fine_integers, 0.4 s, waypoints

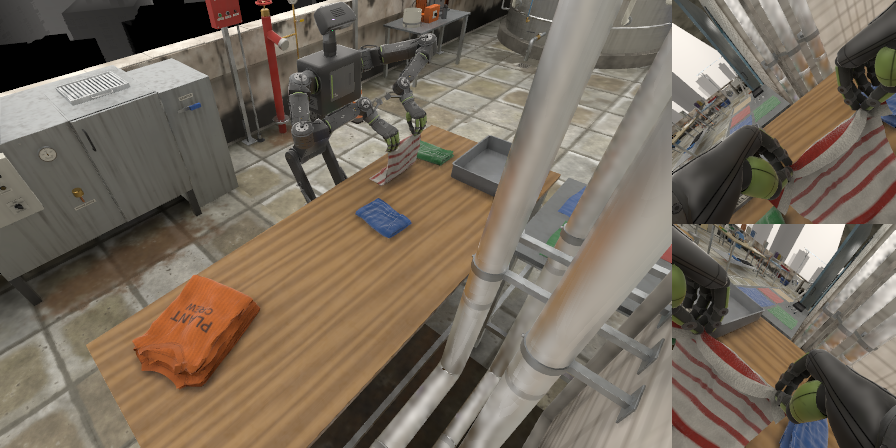R 486 -79 221, 18 10 -98, 97 15 19, 0, tips 16 45 122, 21 59 126, 4 56 124, -13 52 121, -27 54 109. L 483 85 222, 18 -12 -98, -97 15 -20, 0, tips 16 -45 122, 20 -59 125, 3 -56 124, -12 -53 122, -28 -55 109. Base. Camera 1359 -1248 1113, -54 49 -68, 70 71 -4
48639,-7941,22089,19761,23342,3011,0,1643,4483,12175,2105,5904,12597,425,5632,12421,-1277,5249,12143,-2740,5436,10917,48282,8536,22218,-19802,23370,-3174,0,1634,-4519,12154,2037,-5908,12539,346,-5645,12394,-1229,-5261,12187,-2774,-5469,10911,0,0,0

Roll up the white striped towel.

52574,-7993,18912,19568,23187,3234,0,1836,6769,10977,1984,4106,11839,449,5101,12190,-1300,5328,12141,-2733,5433,10918,52206,8479,19042,-19638,23227,-3483,0,1837,-6656,11049,2047,-4214,11891,419,-5049,12123,-1232,-5314,12188,-2775,-5465,10912,4,-4,-4
